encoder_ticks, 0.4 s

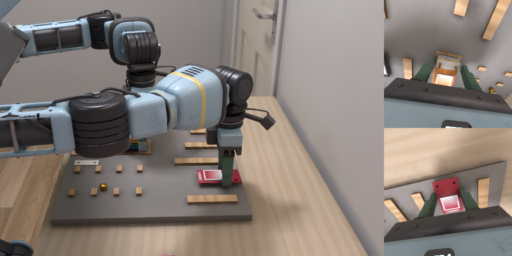R joints 129 9 -96 49 -83 90 -138, 671 -105 838, 0 0 -100, -4 -100 1, 55. L joints 127 23 -83 101 93 -96 76, 495 59 869, 1 -1 -100, -4 -100 1, 65. Torso joints 287. Base. Camera 473 -1041 1410, 12 89 -44, 99 -12 3
3521,2154,955,2608,1103,3066,477,55,3491,2310,1099,3197,3107,956,2912,65,287,0,0,2048

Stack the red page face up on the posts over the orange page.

3571,2176,956,2777,1140,3081,623,45,3524,2408,1126,3263,3155,924,2886,65,287,0,0,2048
